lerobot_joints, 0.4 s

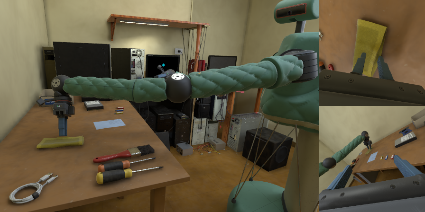R joints 53 31 -49 93 -66 38 -29, 884 31 963, 24 97 -7, 88 -25 -40, 110. L joints 76 38 -60 28 -137 101 25, 944 759 813, -27 33 -90, 57 -70 -43, 32. Torso joints 565. Camera 278 1267 1161, 39 -88 -28, -91 -42 3
{"right_j1.pos": 52.7, "right_j2.pos": 30.6, "right_j3.pos": -48.8, "right_j4.pos": 93.5, "right_j5.pos": -66.1, "right_j6.pos": 37.7, "right_j7.pos": -28.6, "right_grip.pos": 100, "left_j1.pos": 76.2, "left_j2.pos": 37.7, "left_j3.pos": -59.9, "left_j4.pos": 28.4, "left_j5.pos": -136.7, "left_j6.pos": 100.9, "left_j7.pos": 24.6, "left_grip.pos": 29, "t1.pos": 565.3}

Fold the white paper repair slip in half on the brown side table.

{"right_j1.pos": 52.7, "right_j2.pos": 30.6, "right_j3.pos": -48.8, "right_j4.pos": 93.6, "right_j5.pos": -66.1, "right_j6.pos": 37.7, "right_j7.pos": -28.5, "right_grip.pos": 100, "left_j1.pos": 74.2, "left_j2.pos": 42.0, "left_j3.pos": -55.0, "left_j4.pos": 41.4, "left_j5.pos": -131.4, "left_j6.pos": 104.3, "left_j7.pos": 33.5, "left_grip.pos": 34, "t1.pos": 565.2}
